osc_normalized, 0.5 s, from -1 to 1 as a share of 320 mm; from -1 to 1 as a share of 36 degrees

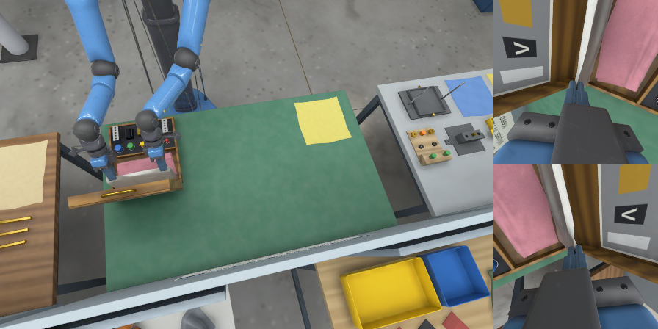R 657 -269 157, 47 1 -88, 88 2 47, 3. L 653 -70 157, 47 1 -88, -88 -1 -47, 3. Base. Camera 1043 128 1166, -32 13 -94, 19 98 7

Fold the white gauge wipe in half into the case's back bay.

[0.003, -0.005, -0.004, 0.000, 0.000, 0.000, 0.89, 0.006, -0.006, -0.005, 0.000, 0.000, 0.000, 0.89, 0.000, 0.000, 0.000]
